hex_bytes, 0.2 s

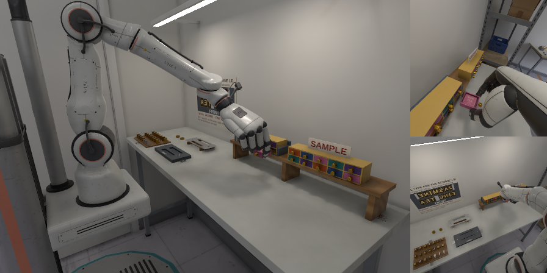R 180 287 783, 30 93 21, 57 0 -82, 20, tips 22 38 176, 22 94 178, 9 64 89, -14 61 79, -31 60 72. Base. Camera 405, -1 28 96, 100 4 0

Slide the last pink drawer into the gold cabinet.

86780B82C7C880F88BF6C800800800800800800800800800800800800800800800800800800
